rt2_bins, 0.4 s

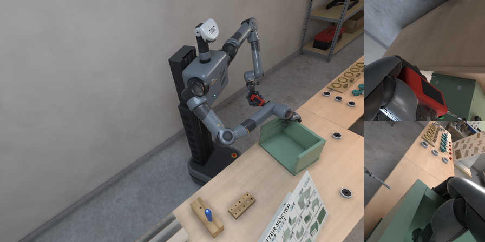R 543 87 119, -1 1 -100, 47 88 1, 29, tips 17 24 124, 26 69 125, 6 70 125, -15 71 121. L 313 210 140, 88 -48 -2, 38 67 64, 36, tips 17 -22 123, 26 -72 125, 6 -76 125, -14 -66 121. Base. Camera 668 -935 1187, -51 51 -69, 81 55 -20

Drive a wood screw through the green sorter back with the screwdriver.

0 128 128 127 128 128 128 202 128 134 127 127 123 128 128 123 128 128 124 128 128 128 128 128 128 128 199 128 128 128 128 128 128 128 128 128 128 128 128 128 128 128
